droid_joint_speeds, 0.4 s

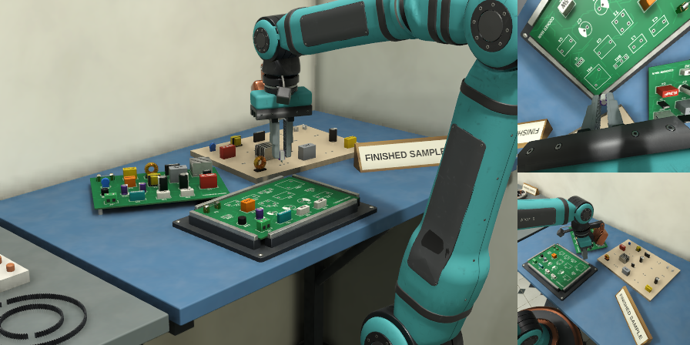R joints 15 -21 126 0 75 20, 420 -96 90, 0 -1 -100, 57 82 -1, 12. Base. Camera -585 1161 601, 61 -72 -33, -77 -64 -1

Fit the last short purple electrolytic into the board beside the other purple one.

[-0.41, -0.23, 0.14, 0.01, 0.10, 1.55, 0.93, 0.000, 0.000, 0.000]
